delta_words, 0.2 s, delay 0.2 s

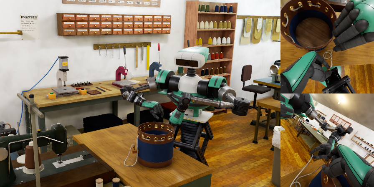R 138 622 1801, 48 86 -16, 79 -51 -34, 8, tips 15 30 124, 16 62 125, 7 43 74, -10 40 65, -21 39 59. L 219 666 1823, -2 63 78, 48 -67 56, 0, tips 15 -37 124, 16 -56 126, 7 -45 63, -10 -43 56, -22 -42 51. Base. Camera 1708, 0 25 97, 100 -2 0

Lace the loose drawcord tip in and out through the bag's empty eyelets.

R left 8 up 2 near 24 tipaway 7 tipleft 5 close 1t500501501i500502500m499500501r500500501l500500502 L left 3 down 1 away 2 tipnear 14 cw 20 tipleft 5 open 1t502491497i502511496m500500500r500500500l501501501 B500500500
